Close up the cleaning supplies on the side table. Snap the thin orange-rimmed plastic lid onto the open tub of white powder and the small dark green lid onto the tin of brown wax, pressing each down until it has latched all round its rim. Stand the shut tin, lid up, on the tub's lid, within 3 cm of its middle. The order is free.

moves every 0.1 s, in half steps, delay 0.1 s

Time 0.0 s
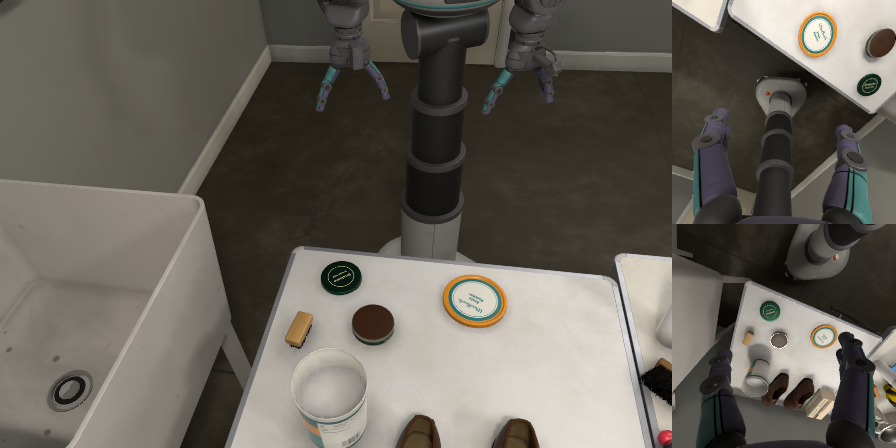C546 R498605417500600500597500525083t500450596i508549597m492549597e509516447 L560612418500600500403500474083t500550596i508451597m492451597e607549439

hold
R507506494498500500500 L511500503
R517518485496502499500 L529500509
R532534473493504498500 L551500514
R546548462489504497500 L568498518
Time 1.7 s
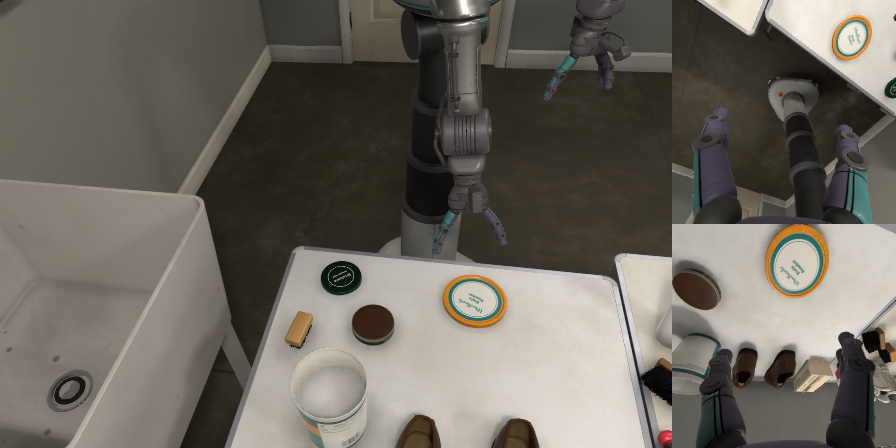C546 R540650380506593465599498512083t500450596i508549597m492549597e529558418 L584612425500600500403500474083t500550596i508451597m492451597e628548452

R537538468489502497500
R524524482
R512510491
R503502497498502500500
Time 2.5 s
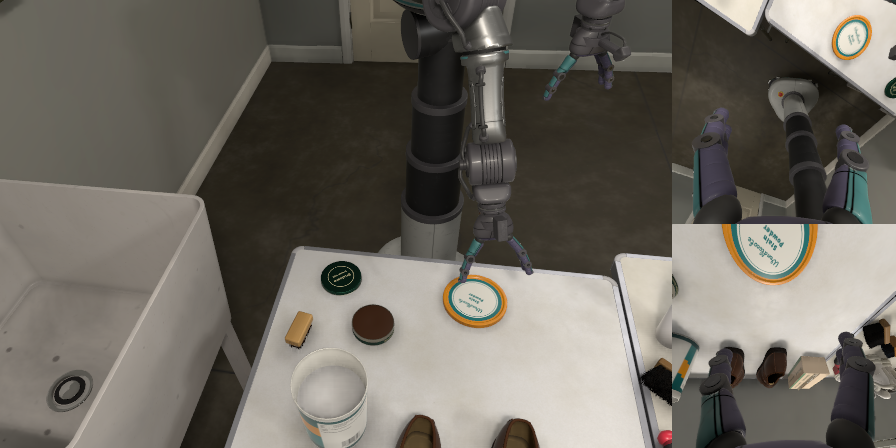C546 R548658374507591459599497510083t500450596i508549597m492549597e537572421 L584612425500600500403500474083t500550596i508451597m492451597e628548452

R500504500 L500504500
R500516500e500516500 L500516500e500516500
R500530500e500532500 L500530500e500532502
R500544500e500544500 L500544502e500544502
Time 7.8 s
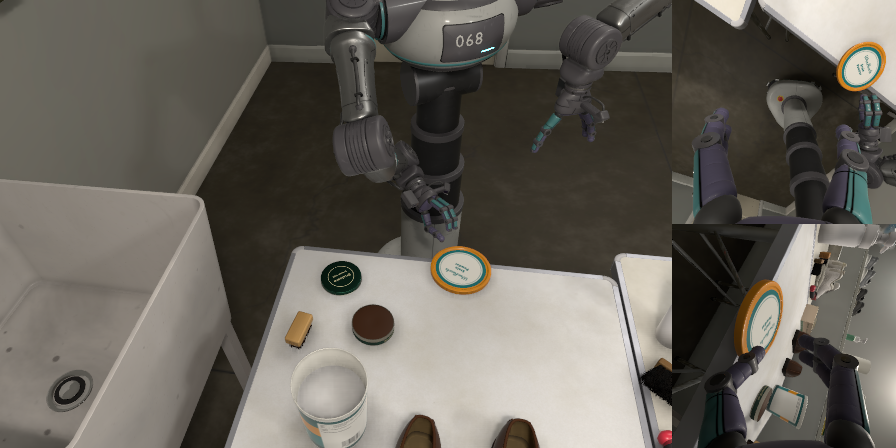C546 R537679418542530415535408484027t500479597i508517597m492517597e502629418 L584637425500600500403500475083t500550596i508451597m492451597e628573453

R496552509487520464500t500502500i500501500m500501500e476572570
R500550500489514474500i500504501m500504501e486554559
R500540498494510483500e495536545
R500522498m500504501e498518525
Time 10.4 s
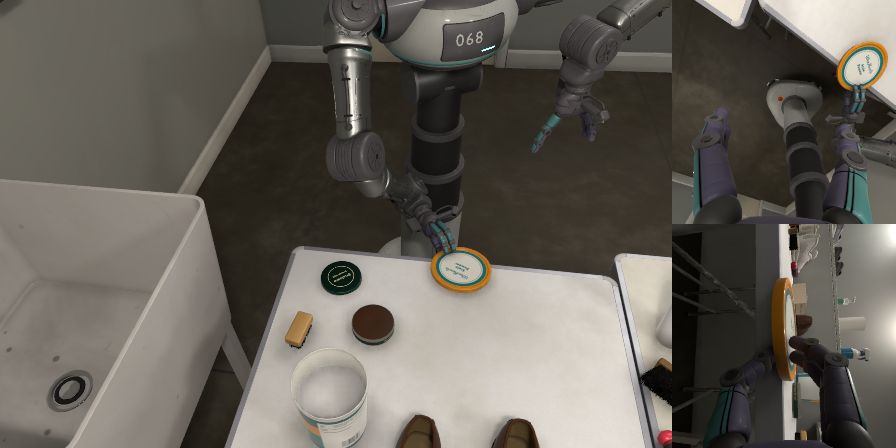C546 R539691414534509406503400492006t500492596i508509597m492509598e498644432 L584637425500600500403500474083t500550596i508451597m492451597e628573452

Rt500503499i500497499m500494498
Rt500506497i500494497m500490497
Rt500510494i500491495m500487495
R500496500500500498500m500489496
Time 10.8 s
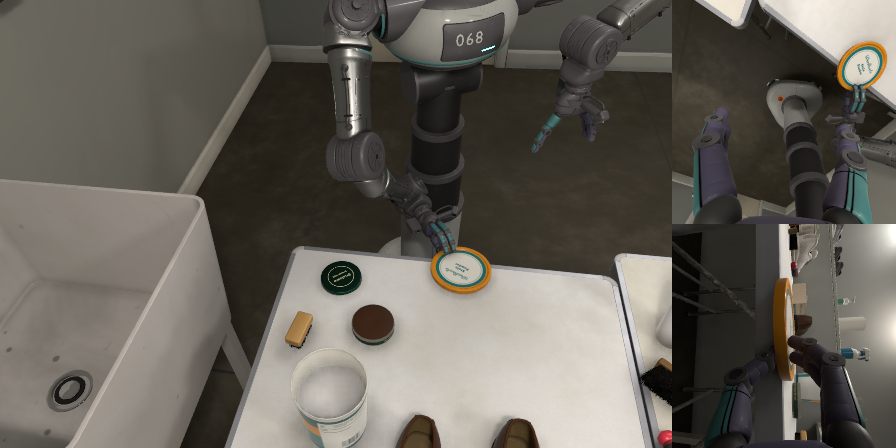C546 R539691414534509406503400492003t500494596i508508597m492508597e498644432 L584637425500600500403500474083t500550596i508451597m492451597e628573452

R498480499498500499500i500491496
R492460494493500498500t500508496e477486483
R480444476493504498500i500493497e450478482
R464434455493510498500e436468477
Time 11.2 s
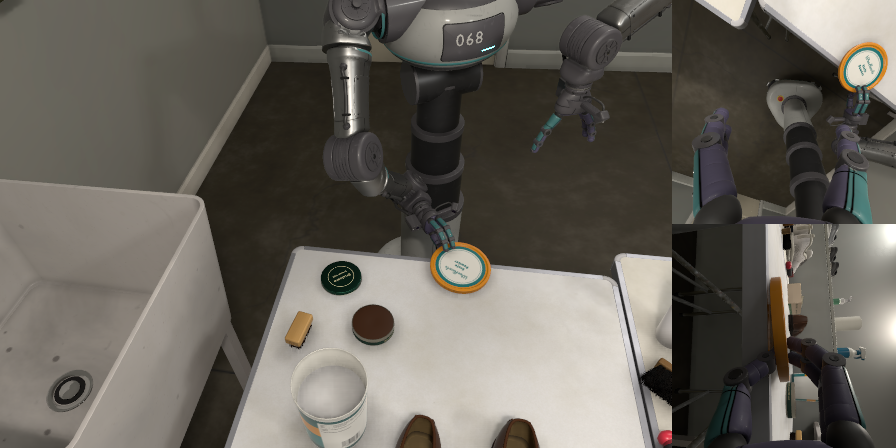C546 R538687414534506406502400494000t500496595i508507596m492506597e496642430 L584637425500600500403500474083t500550596i508451597m492451597e628573452

R453430444493512498500e439454470
R450430440494514500500e445446469
R449430438494514500500e446444474
R448430439493514498500
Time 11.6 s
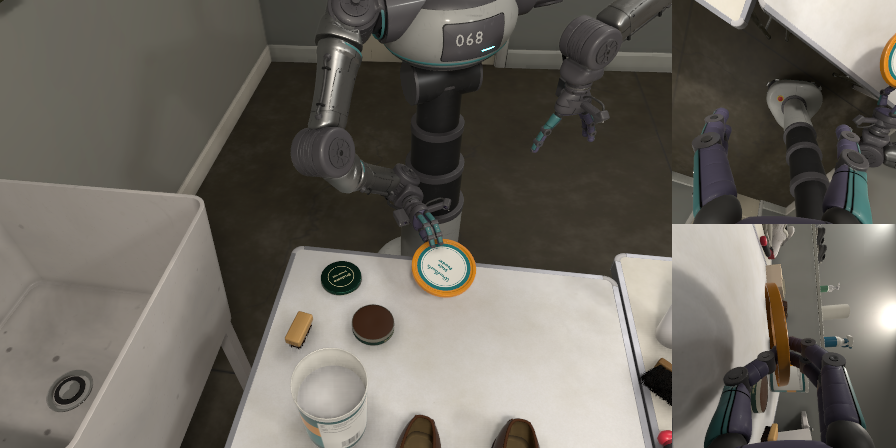C546 R528670401524501403501400499000t500495595i508507596m492506597e480630423 L584637425500600500403500474083t500550596i508451597m492451597e628573452

R448430439493512498500
R448432439494512500500
R444442434496514499500
R441452428496516499500
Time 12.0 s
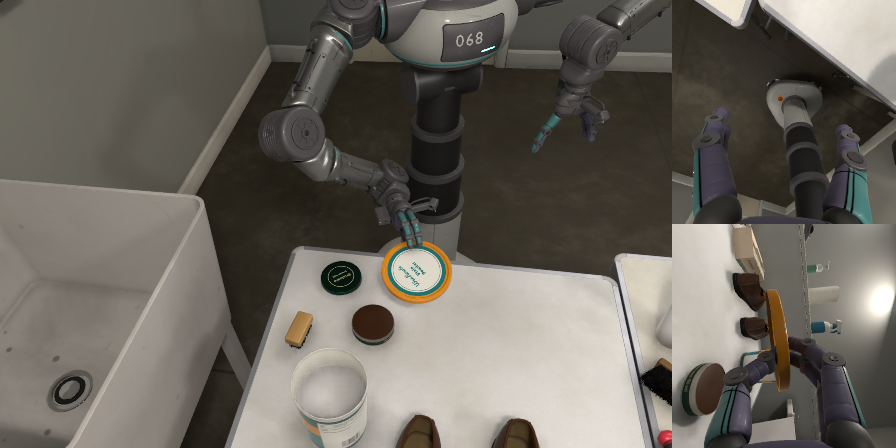C546 R516656387515496401500400504000t500495595i508506596m492506597e469617421 L584637425500600500403500474083t500550596i508451597m492451597e628573452

R438470425496518499500
R435488422496518499500
R432498418498518500500
R432502420498518500500
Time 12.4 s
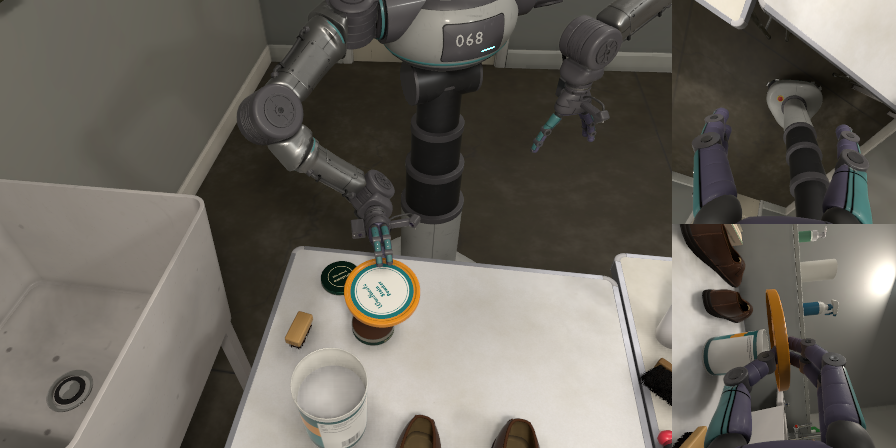C546 R502650371502493400500400507000t500495595i508506596m492506597e465611422 L584637425500600500403500474083t500550596i508451597m492451597e628573452

R436502425498516500500
R444502432498514500500
R458500447498512499500
R471500466498508499500
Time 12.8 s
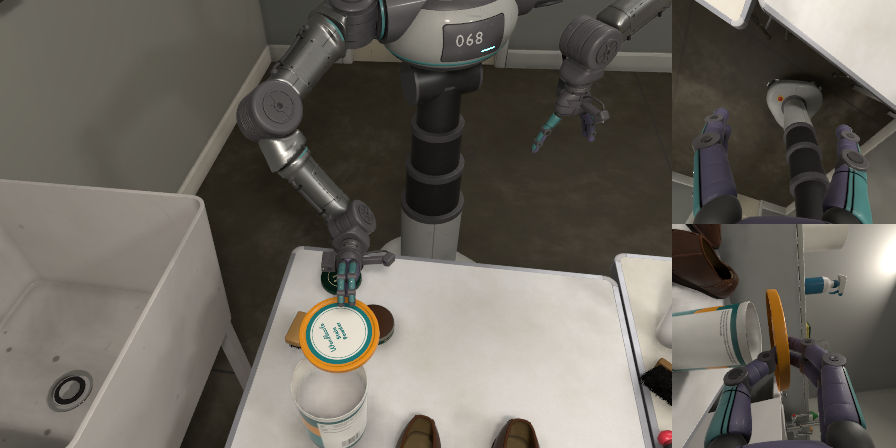C546 R490651356492492401501400508000t500495595i508506596m492506597e466611421 L584637425500600500403500474083t500550596i508451597m492451597e628573452

R486500485
hold
R500500500
hold
R502502500
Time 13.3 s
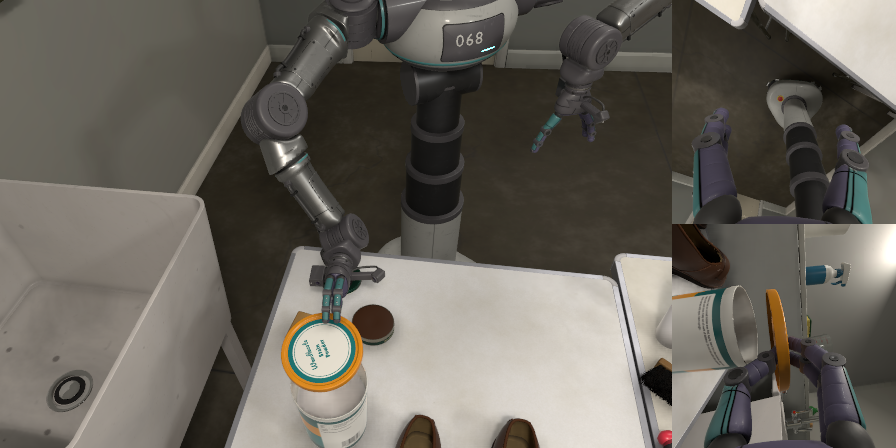C546 R486651352488491401500400509000t500495595i508506596m492506597e467612420 L584637425500600500403500474083t500550596i508451597m492451597e628573452

R507514496
R513528493500502502500
R511530493
R505526497
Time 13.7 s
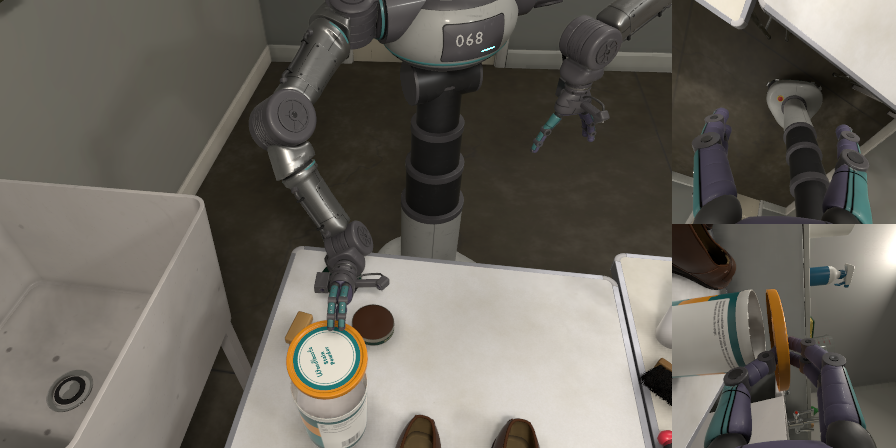C546 R488656350487491401501400509000t500495595i508506596m492506597e472615419 L584637425500600500403500474083t500550596i508451597m492451597e628573452

R502524500
R500520502
R500512502
R500504500
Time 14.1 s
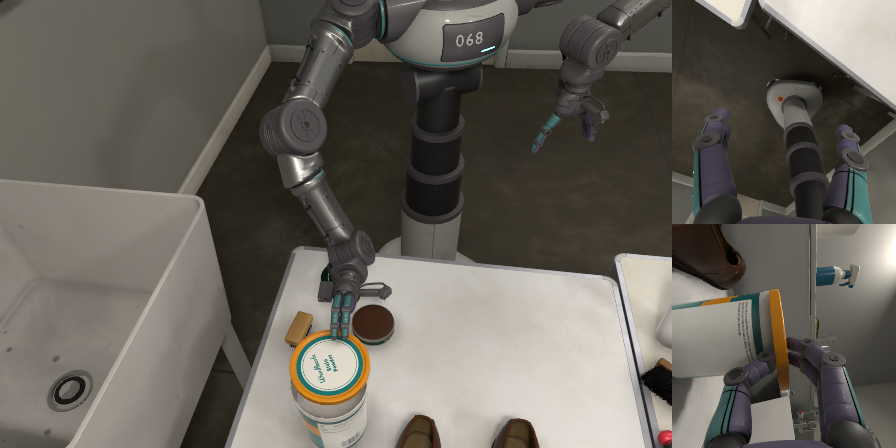C546 R488660350488491401501400509000t500495595i508506596m492506597e474618419 L584637425500600500403500474083t500550596i508451597m492451597e628573452

hold
hold
Rt500506497i500495498m500495498
R500502500t500502499i500498499m500498499
R500504500t500499500i500501500m500501500
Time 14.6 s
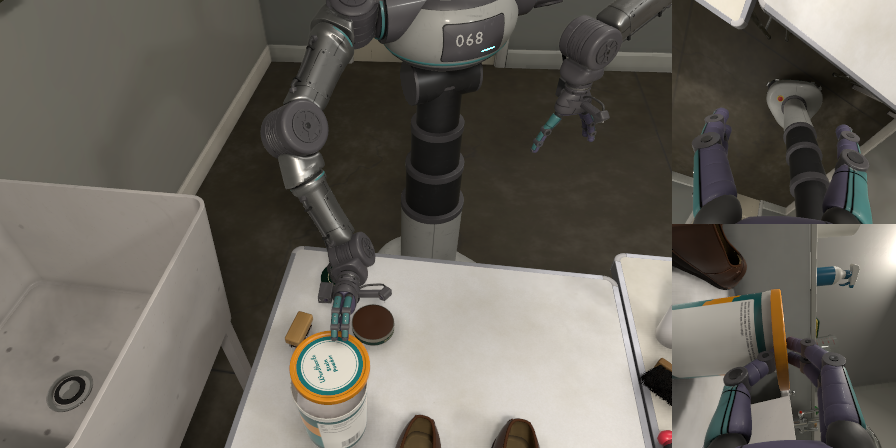C546 R488660350488491401501400509000t500495595i508506596m492506597e474618419 L584637425500600500403500474083t500550596i508451597m492451597e628573452

R500504500
R500504500t500499500i500501500m500501500
R500506500i500501500m500501500
R500506500t500497500i500503500m500503500
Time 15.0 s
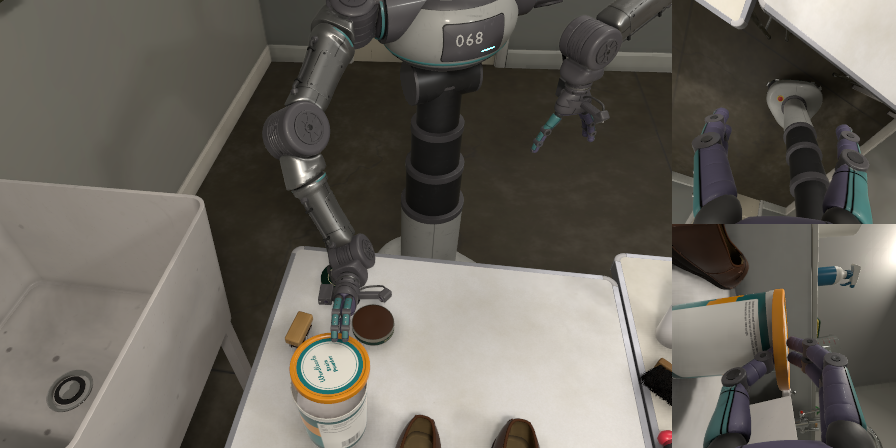C546 R488661350488491401501400509003t500493596i508508596m492508597e475619419 L584637425500600500403500474083t500550596i508451597m492451597e628573452

R500506500t500492500i500507501m500507500
R500506500t500488500i500511501m500512500
R499506502502500500500t500491501m500509500
R492504510504500499500t500495500m500505500
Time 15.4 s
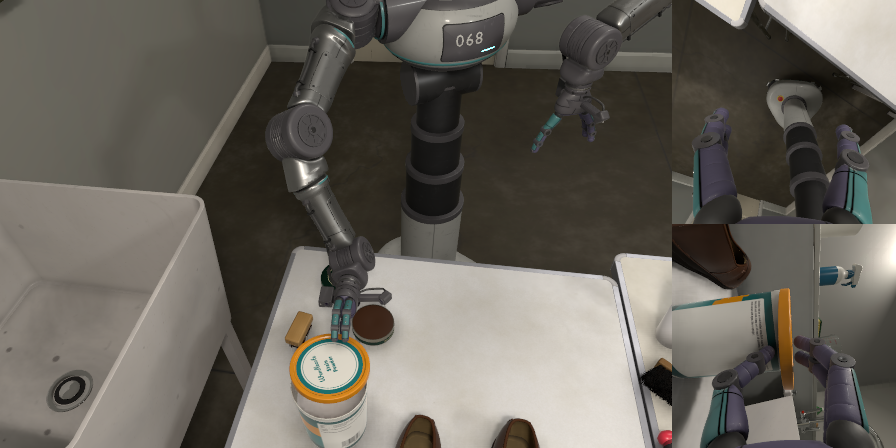C546 R488662350488491401501400509020t500484596i508515597m492516597e476620419 L584637425500600500403500474083t500550596i508451597m492451597e628573452

R486502520508500498500t500498500i500502500
R490502527512500499500
R499502529512500499500i500499500
R502508526512500499500
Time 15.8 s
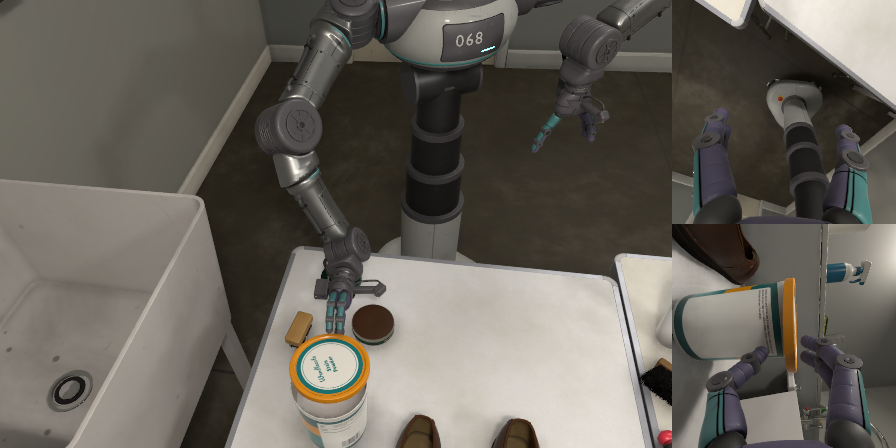C546 R486663355488498401500400502026t500481596i508519597m492518597e472618420 L584637425500600500403500474083t500550596i508451597m492451597e628573452

R502514518514500499500
R502514508510500498500
R500510498506500499500
R500506490
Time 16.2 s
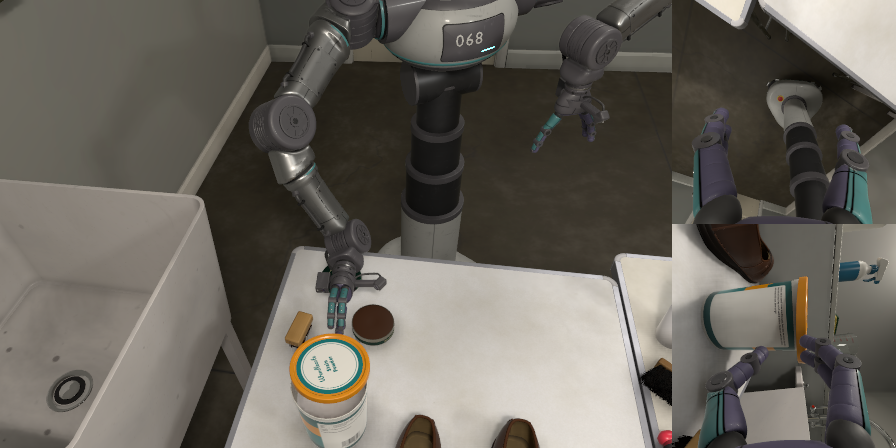C546 R487666358488506401499400494026t500481596i508518597m492518597e470617421 L584637425500600500403500474083t500550596i508451597m492451597e628573452

R498500484
R498498484
R498496482
R498494482
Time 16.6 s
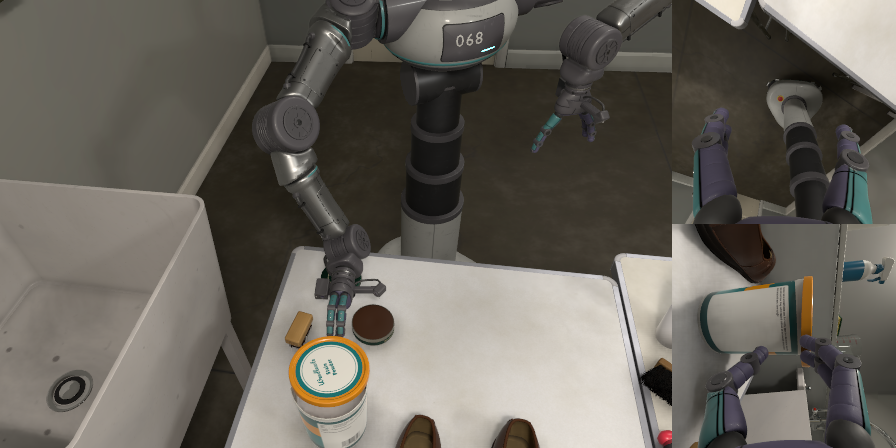C546 R486666354488507401499400493026t500481596i508518597m492518597e472617420 L584637425500600500403500474083t500550596i508451597m492451597e628573452

R498494484
R499496488
R500498490
R499498494
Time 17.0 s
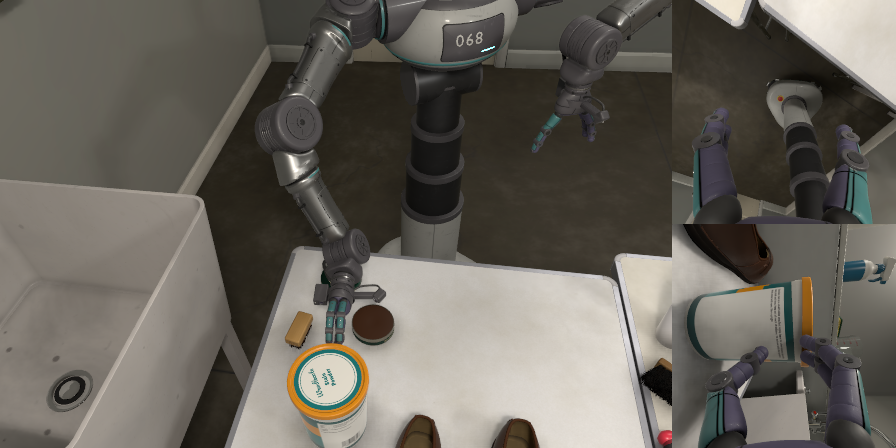C546 R486666351488507401499400493026t500481596i508518597m492518597e472617419 L584637425500600500403500474083t500550596i508451597m492451597e628573452

hold
hold
R503498520t500498500i500502500m500502500e485500508
R505492536501502498500t500495500i500506500m500507500
R502466534504510484500t500491500i500509500m500509500
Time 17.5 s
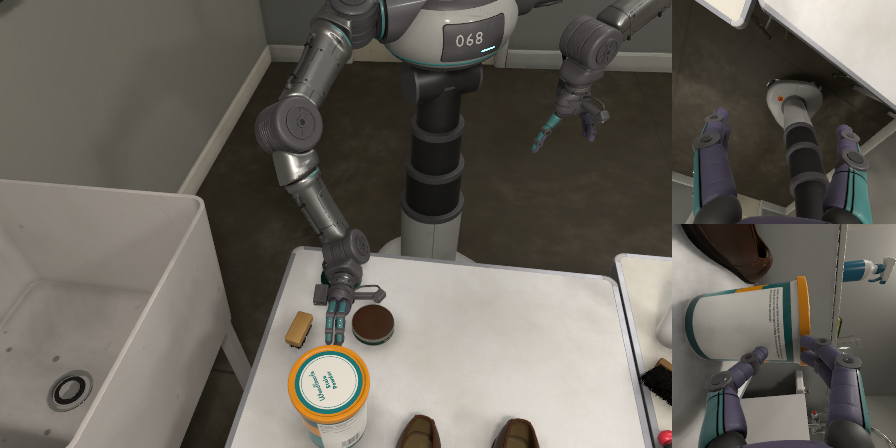C546 R486665353487507401499400493027t500480596i508519597m492519597e470616420 L584637425500600500403500474083t500550596i508451597m492451597e628573452

R503436522507520471500t500489500i500511500m500511500
R503416512509526463500t500488500i500512500m500511500
R501412504512528458500t500488500i500512500m500512500
R497424495512528458500t500488500i500512500m500512500
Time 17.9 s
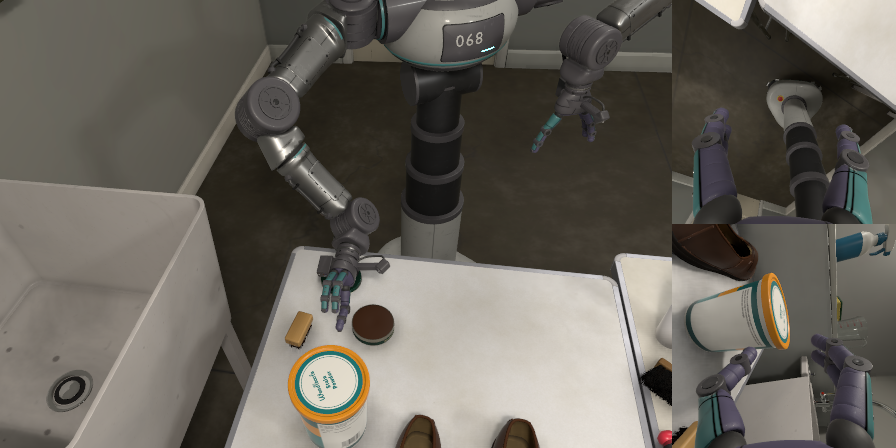C546 R487654357477515404480403489048t500470596i508529597m492529597e464609422 L584637425500600500403500474083t500550596i508451597m492451597e628573452

R490444484512528458500t500488500i500512500m500512500
R481470472512530458500t500490501i500512500m500512500
R472490462512530458500t500492500i500509499m500509499
R466502457512530458500t500495500i500505500
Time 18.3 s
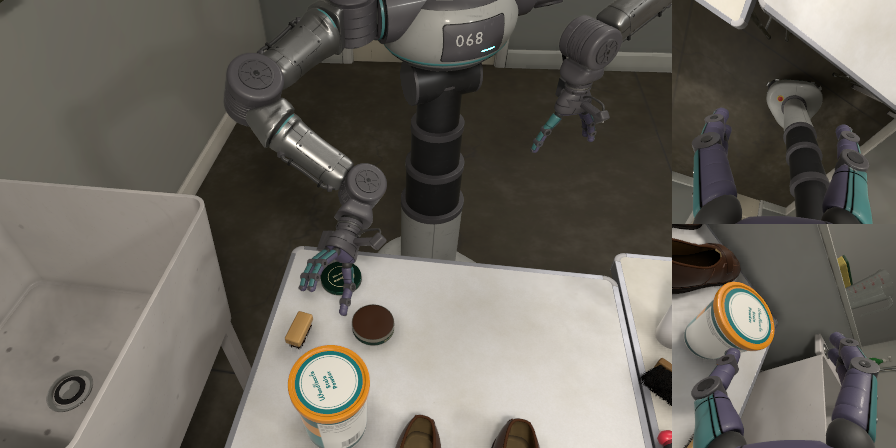C546 R483642353464536414444418489081t500454597i508546597m492546597e462601422 L584637425500600500403500474083t500550596i508451597m492451597e628573452

R466508455512528458500i500502500m500502500
R466510455512528456500e517508487
R468512454512530458500
R475516459511528460500
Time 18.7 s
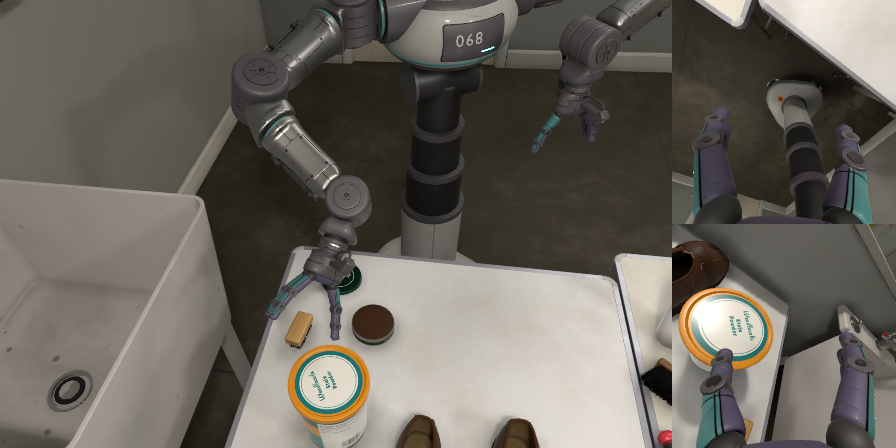C546 R477644345461553425422438496083t500450596i508549597m492550597e464601420 L584637425500600500403500474083t500550596i508451597m492451597e628573452

R484516463509526463500
R489514474507520471500
R496512483505514480500
R498506490
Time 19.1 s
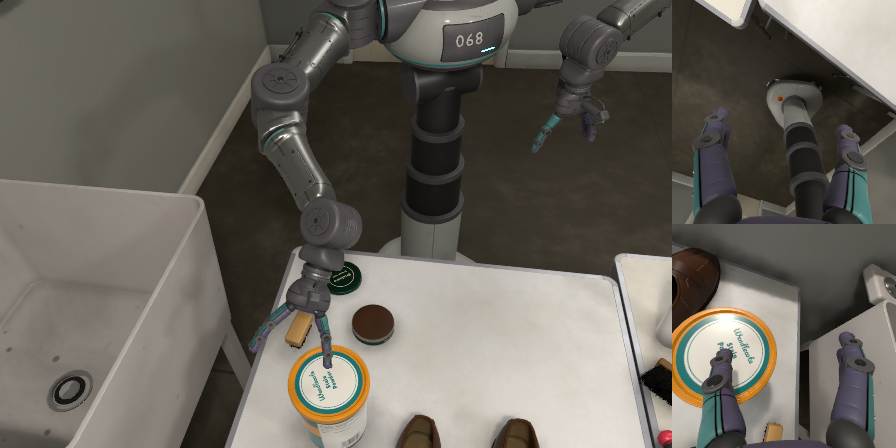C546 R473647337464568436409460509083t500450596i508549597m492550597e472603416 L584637425500600500403500474083t500550596i508451597m492451597e628573452

R500500498501502498500
hold
hold
R498500500
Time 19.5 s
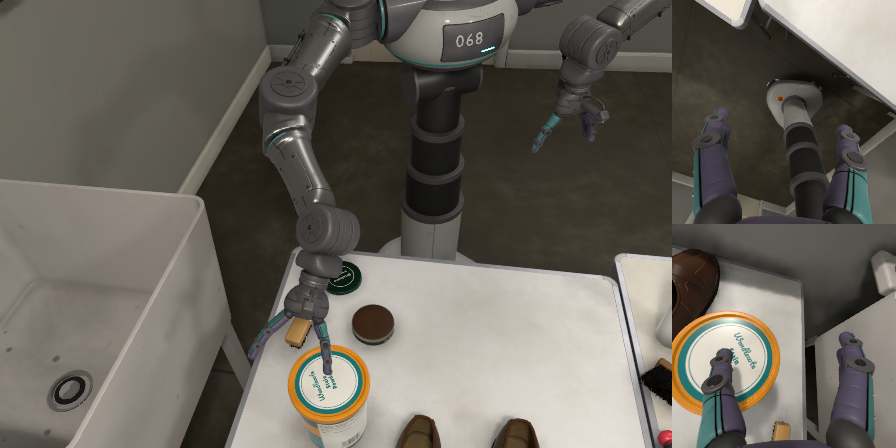C546 R473648336465571438407464511083t500450596i508549597m492550597e474604415 L584637425500600500403500474083t500550596i508451597m492451597e628573452

hold
R500506500
R500518500
R500526500
R500524500
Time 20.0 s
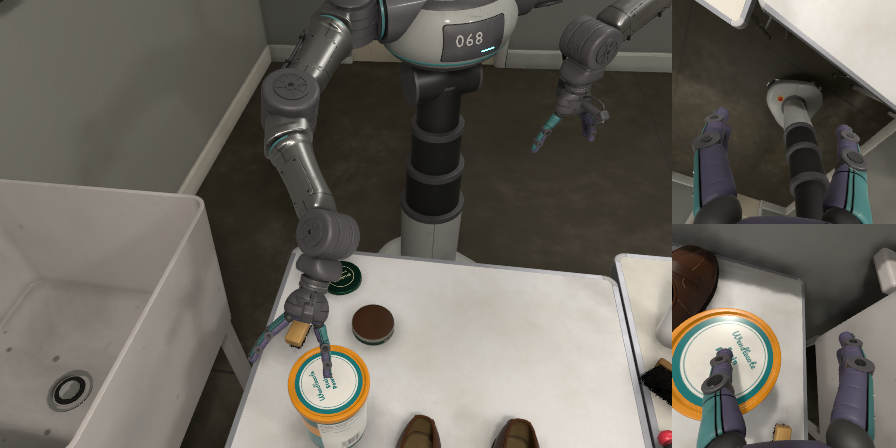C546 R473652336465571438407464511083t500450596i508549597m492550597e476605414 L584637425500600500403500474083t500550596i508451597m492451597e628573452

R500518500
R498514500
R498518500
R500522500
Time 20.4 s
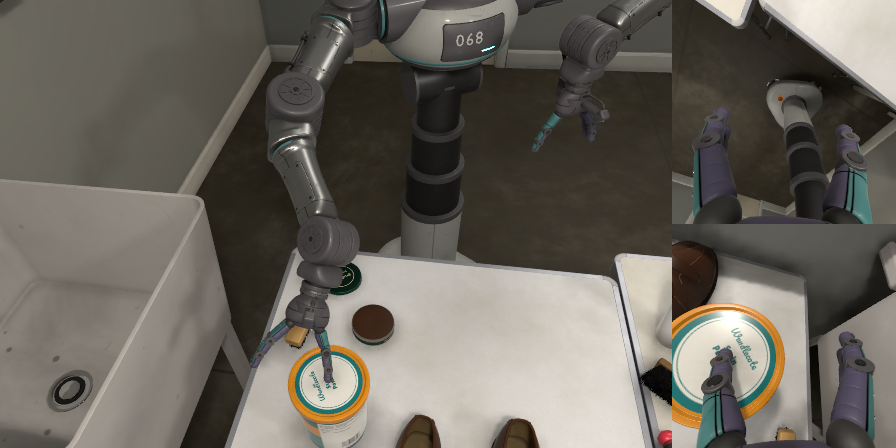C546 R473653336466570438407466511083t500451597i508549597m492550597e476606414 L584637425500600500403500474083t500550596i508451597m492451597e628573452

R498522499t500499499
R498522499
hold
Rt500498499
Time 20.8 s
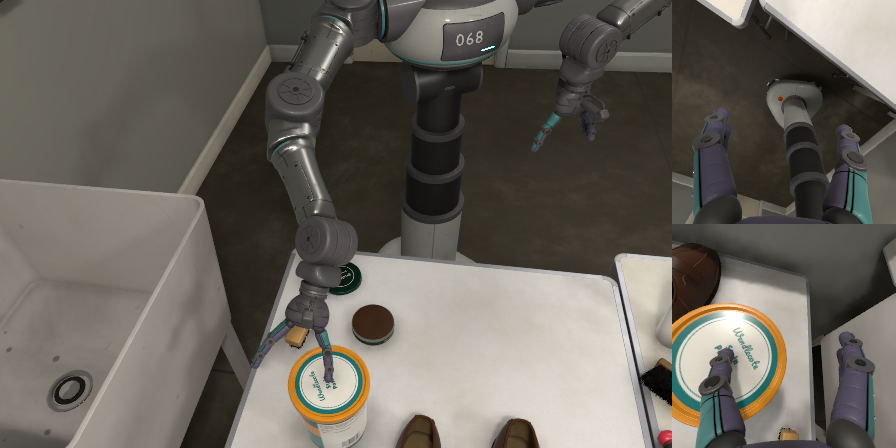C546 R473654336468571437406468511083t500452596i508549597m492550597e476607414 L584637425500600500403500474083t500550596i508451597m492451597e628573452

Rt500497499
R498508499
R498484500t500496499
R503466520505500503500
R509456553509502494500t500499500
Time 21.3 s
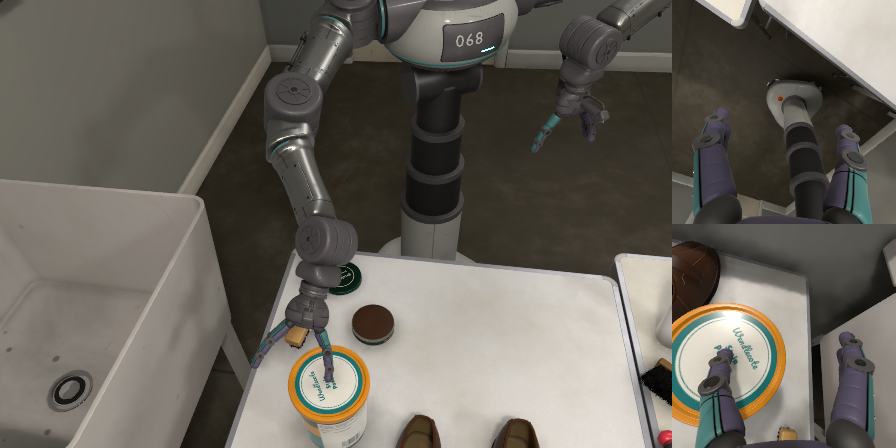C546 R473652336467571438407466511083t500449595i508549597m492550597e473604415 L584637425500600500403500474083t500550596i508451597m492451597e628573452

R514466581516504488500t500502501
R520486596518504483500
R521502602518502481500
R521514602516502482500
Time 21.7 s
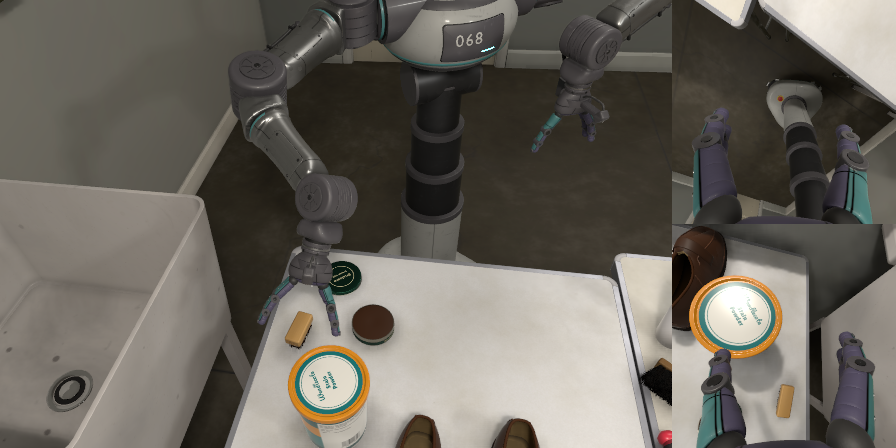C546 R476647351472579446404473510083t500449596i508549597m492550597e462599422 L584637425500600500403500474083t500550596i508451597m492451597e628573452

R521528600516502482500
R522540596515502484500
R521552590513502486500
R517560584512502489500
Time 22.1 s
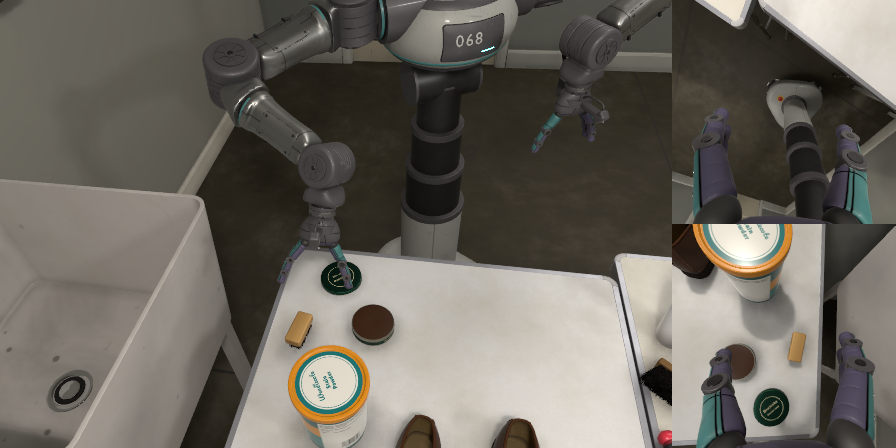C546 R480652373482588455402485509083t500450596i508549597m492550597e452599432 L584637425500600500403500474083t500550596i508451597m492451597e628573452

R517564582510502489500
R518566580510502489500
R517568576508502490500
R515570568508502492500
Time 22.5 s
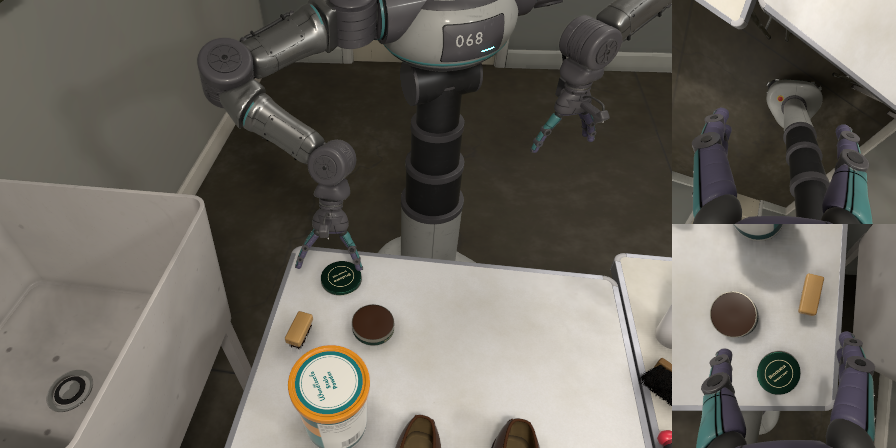C546 R485668393490592463401493510083t500450596i508549597m492550597e449603437 L584637425500600500403500474083t500550596i508451597m492451597e628573452

R511566551507500494500e502524501
R504554526503500497500
R502536510
hold
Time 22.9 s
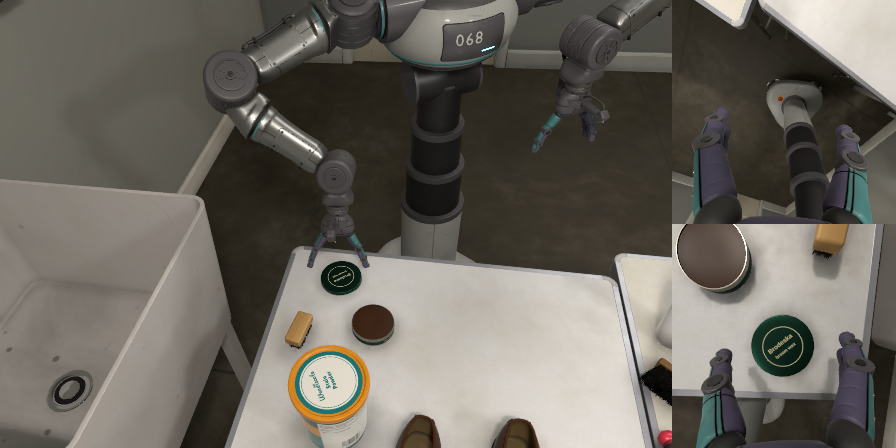C546 R487680402493594467401496511083t500450596i508549597m492550597e450607437 L584637425500600500403500474083t500550596i508451597m492451597e628573452

R500502500
hold
hold
R500512500
R500526500
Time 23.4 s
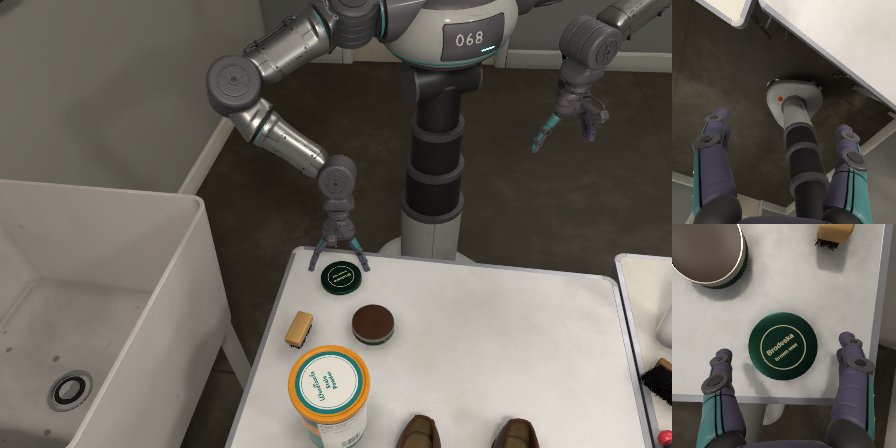C546 R487682402493594467401496511083t500450596i508549597m492550597e450608436 L584637425500600500403500474083t500550596i508451597m492451597e628573452

R500528500
R500526500500500498500
R500522500
R500518500
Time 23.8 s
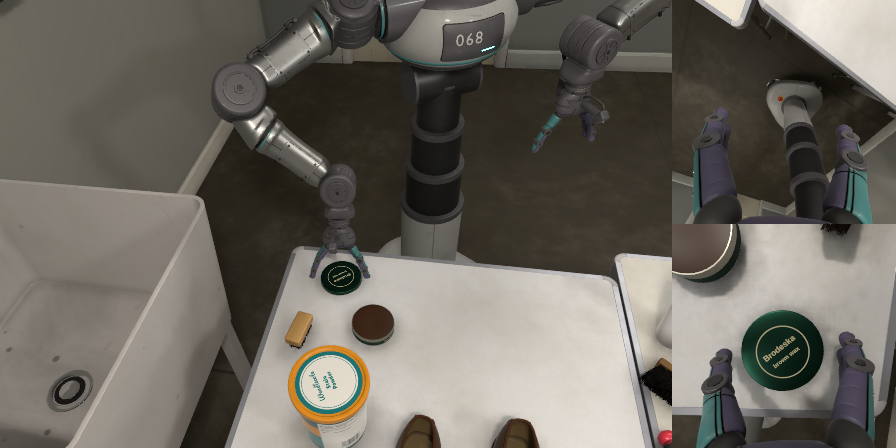C546 R487688402494594466401497511083t500450596i508549597m492550597e453611434 L584637425500600500403500474083t500550596i508451597m492451597e628573452

hold
R500502500
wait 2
Rt500504500i500496500m500496500
Rt500507500i500493500m500493500
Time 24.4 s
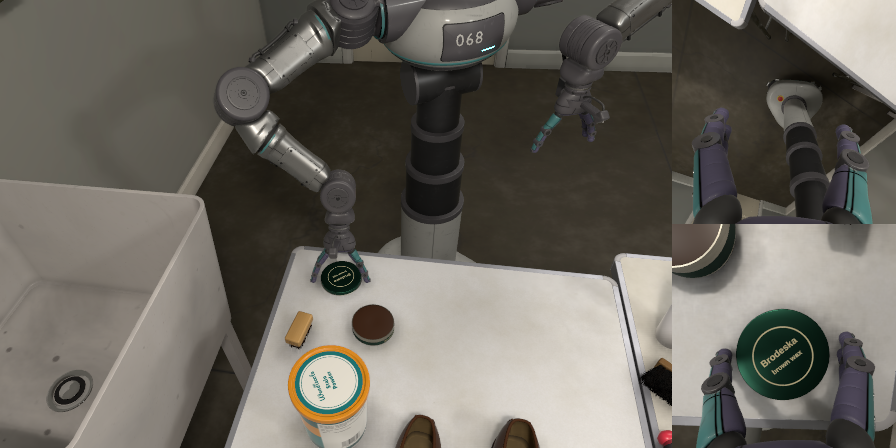C546 R487690402494594466401497511083t500450596i508548597m492549597e453611434 L584637425500600500403500474083t500550596i508451597m492451597e628573452

Rt500510500i500490500m500490500
Rt500508501i500499500m500498501
Rt500509502i500495501m500493502
Rt500514502i500490501m500489502
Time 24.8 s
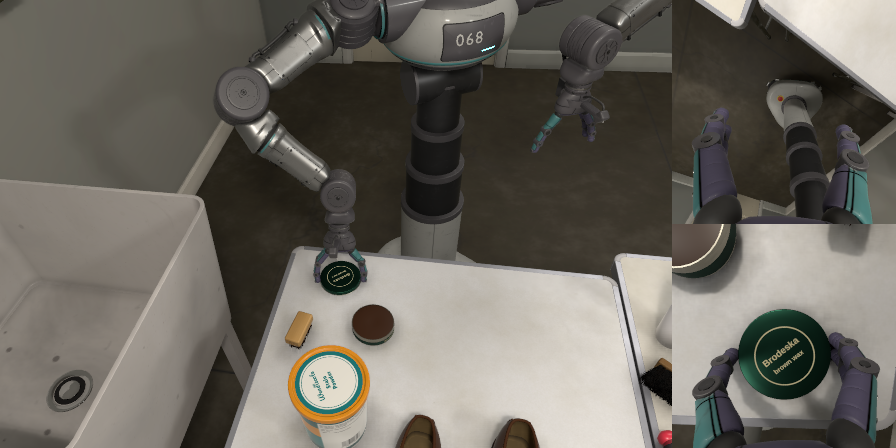C546 R487689402494594466401497511075t500457596i508542597m492544597e453611434 L584637425500600500403500474083t500550596i508451597m492451597e628573452

R500492500t500515502i500488502m500487502
R500474500t500515501i500490501
R505456495496498501500t500515501i500490501m500488501
R514442488492494502500m500487501
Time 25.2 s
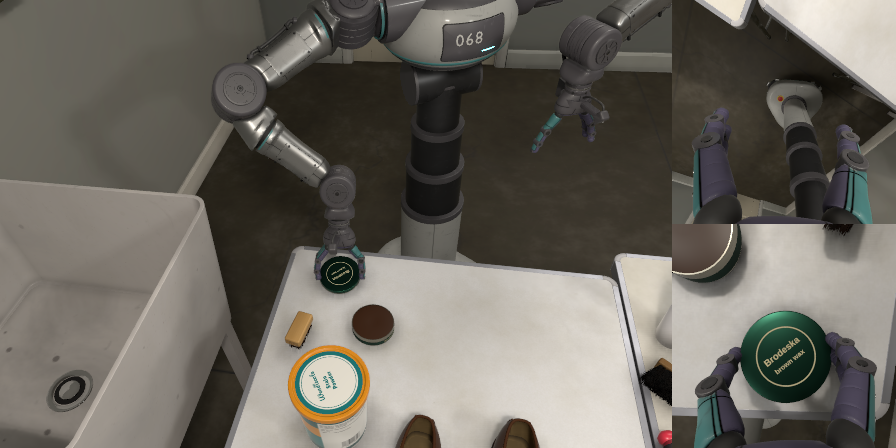C546 R487686402494594466401497511068t500461597i508537598m492543597e452610435 L584637425500600500403500474083t500550596i508451597m492451597e628573452

R526450479486488501500t500514500i500495500m500483501
R540470469480484501500
R545484464478482501500
R541490465478484503500
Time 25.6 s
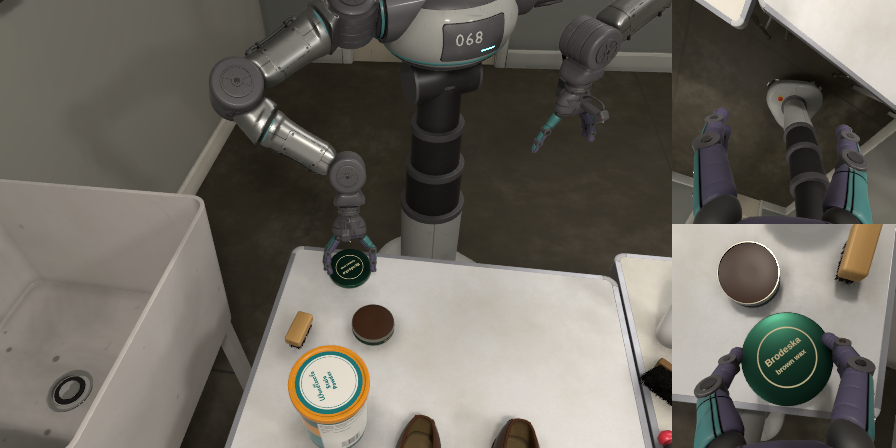C546 R495677395497588453400497500067t500461597i508536598m492543597e453608433 L584637425500600500403500474083t500550596i508451597m492451597e628573452

R532494473482486502500
R522496482488490501500
R512498491492494500500
R505498497
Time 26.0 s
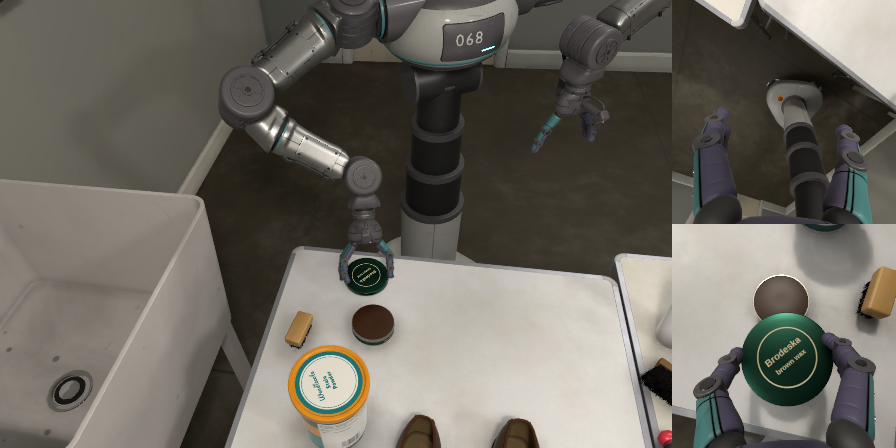C546 R500676391500583445400495493067t500461597i508536598m492543597e456609430 L584637425500600500403500474083t500550596i508451597m492451597e628573452

R502500500
hold
hold
R500502490494500500500
R500504477485500500500
